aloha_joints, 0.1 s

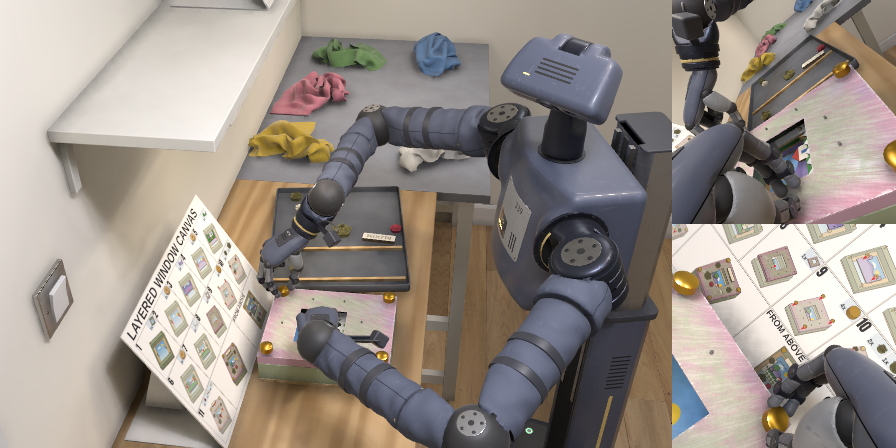R joints 71 44 -81 112 44 -71 61, 546 -131 84, 0 0 -100, 98 19 0, 16, tips 12 30 124, 25 60 125, 6 61 125, -10 43 56, -22 42 51. L joints 67 45 -79 100 115 -51 -57, 469 55 85, -1 -27 -96, 8 96 -27, 3, tips 15 -39 123, 23 -57 126, 6 -56 126, -10 -40 67, -22 -39 60. Torso joints 658. Base. Camera 554 1149 1165, -8 -81 -59, -99 11 -2
[1.167, 0.785, -1.378, 1.743, 2.004, -0.890, -1.002, 0.03, 0.015, -0.039, 0.123, 0.023, -0.057, 0.126, 0.006, -0.056, 0.126, -0.010, -0.040, 0.067, -0.022, -0.039, 0.060, 1.236, 0.775, -1.417, 1.958, 0.762, -1.237, 1.068, 0.16, 0.012, 0.030, 0.124, 0.025, 0.060, 0.125, 0.006, 0.061, 0.125, -0.010, 0.043, 0.056, -0.022, 0.042, 0.051, 0.658, 0.000, 0.000, 0.000]

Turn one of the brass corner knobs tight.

[1.145, 0.778, -1.386, 1.723, 2.003, -0.887, -1.027, 0.25, 0.014, -0.017, 0.127, 0.023, -0.056, 0.125, 0.006, -0.056, 0.126, -0.010, -0.040, 0.067, -0.021, -0.040, 0.060, 1.234, 0.765, -1.415, 1.951, 0.752, -1.254, 1.091, 0.01, 0.022, 0.059, 0.112, 0.021, 0.045, 0.120, 0.005, 0.046, 0.118, -0.010, 0.044, 0.056, -0.021, 0.042, 0.051, 0.657, 0.000, 0.000, 0.000]
